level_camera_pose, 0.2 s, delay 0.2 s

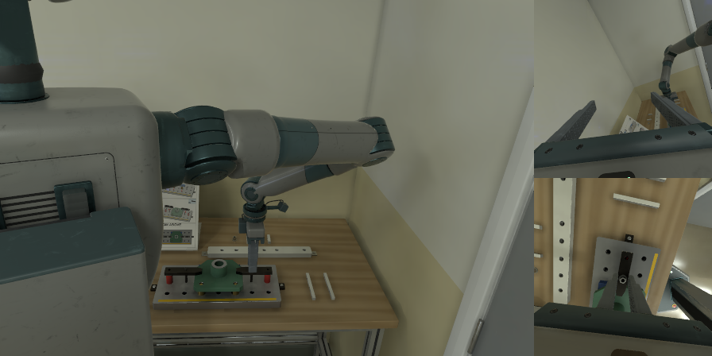R -5 717 958, 0 100 0, 12 0 -99, 24. L -594 190 924, 87 7 50, 44 35 -83, 128. Base. Camera 805, 2 41 91, 100 -6 0
R499679489500600500512500401024 L351547481587507550544535417128 B500500500

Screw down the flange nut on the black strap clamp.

R499679489500600500590500456024
